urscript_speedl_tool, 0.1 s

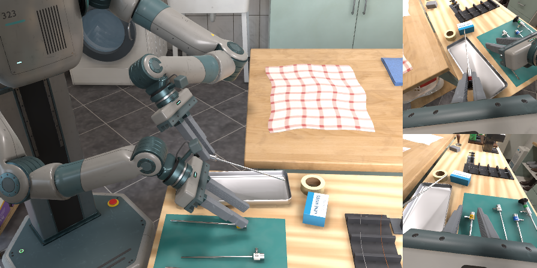R 56 791 809, 78 62 -11, -14 0 -99, 42. L -22 737 980, 54 79 -29, -47 -1 -88, 13. Camera 827, -3 57 82, 100 5 0

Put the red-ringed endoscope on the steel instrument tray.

speedl(in_tool([0.146, 0.078, -0.093, 0.00, 0.00, 0.00]), a=5) # right
rq_move(171) # right
speedl(in_tool([-0.042, 0.080, 0.028, 0.40, -0.03, -0.48]), a=5) # left
rq_move(255) # left
